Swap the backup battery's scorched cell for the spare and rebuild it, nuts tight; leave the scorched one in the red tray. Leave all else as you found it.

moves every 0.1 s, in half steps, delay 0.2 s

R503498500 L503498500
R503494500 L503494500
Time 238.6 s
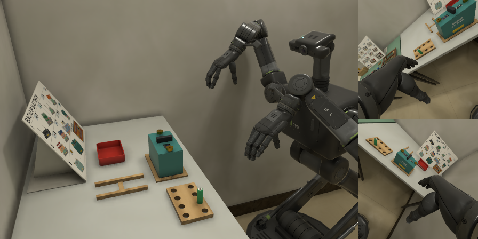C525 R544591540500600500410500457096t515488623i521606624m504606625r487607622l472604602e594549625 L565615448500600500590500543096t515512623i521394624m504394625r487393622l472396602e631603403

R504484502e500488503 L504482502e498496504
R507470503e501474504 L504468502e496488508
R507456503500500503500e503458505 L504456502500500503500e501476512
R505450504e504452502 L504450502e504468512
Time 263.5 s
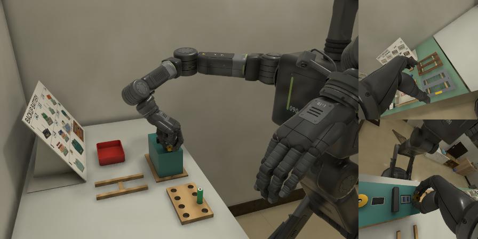C525 R490623466500600499598500481016t516531624i523561625m506562625r490543556l478542551e505565531 L546569348500600500590500543096t515512623i521394624m504394625r487393622l472396602e625563324

Rt499509497i500496498m500495498
R503498500500502500500t500499500i499500500m500500501
R501498502500508500500i499501500m500501500
R501498502500514500500t500499500i500502500m500502500
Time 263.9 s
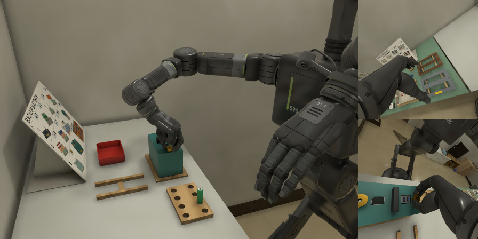C525 R490623466500600500598500481018t515529624i524561625m506562625r490543556l478542551e505565531 L546569348500600500590500543096t515512623i521394624m504394625r487393622l472396602e625563324

R501498502500530500500t500499500i500502500m500502499
R501496502500552500500t500497500i500503500m500503500e515492539
R501496502501576502500t500494500i500507500m500506500r500499504l500499501
R501496502501596502500t500496500l501498505
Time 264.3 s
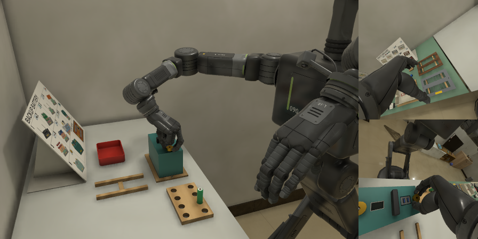C525 R490623466500600500592500460022t515527624i523564625m506565625r490543556l478542551e506565536 L546569348500600500590500543096t515512623i521394624m504394625r487393622l472396602e625563324

R504500502500608500500r501497504l500499504
R502496503498616501500r500499505l500499503e552492585
R501496502498608501500r500499505l501498503
R503496500498594501500l501498503
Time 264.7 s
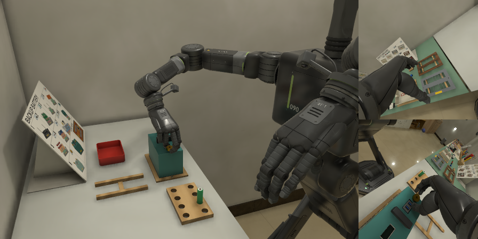C525 R490623467500600501541501409032t515523624i524570625m506570625r490540562l478540555e515564552 L546569348500600500590500543096t515512623i521394624m504394625r487393622l472396602e625562324

R503498500498586501500r500500502
R502498499498580501500r500500501l500500501
R502498499500578500500l500501501
R502498499500578500500
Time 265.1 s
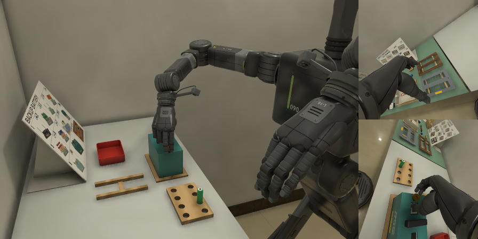C525 R490623467500600501480501402032t515523624i524570625m506570625r490540565l479538558e522562561 L546569348500600500590500543096t515512623i521394624m504394625r487393622l472396602e625562324

R503500500500580500500l500501501
R500500500500582500500
R499498498498584501500
R499496498500594503500e458494451
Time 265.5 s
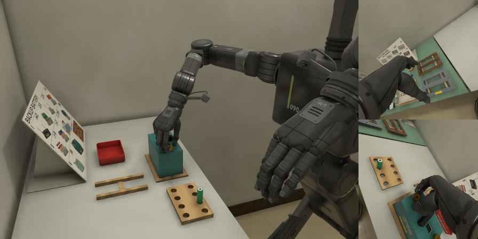C525 R490623467501600501432501427032t515523624i524570625m506570625r490540566l478539559e522562561 L546569348500600500590500543096t515512623i521394624m504394625r487393622l472396602e625562324

R500498500501604502500
R499498498503612500500
R499498498502614499500
R500498500502618499500e445504387
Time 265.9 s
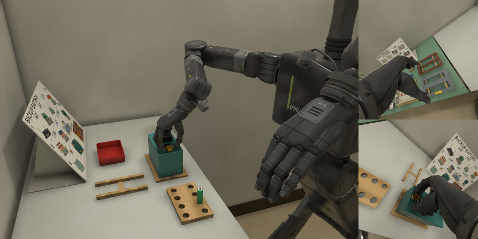C525 R490623466500600499401500489032t515523624i524570625m506570625r490540566l478539559e512562548 L546569348500600500590500543096t515512623i521394624m504394625r487393622l472396602e625563324

R501500502503616500500e455484387
R503500500504614499500e468456391 Le497502500
R503498500503616498500e480434394
R501496502502618499500e492426408
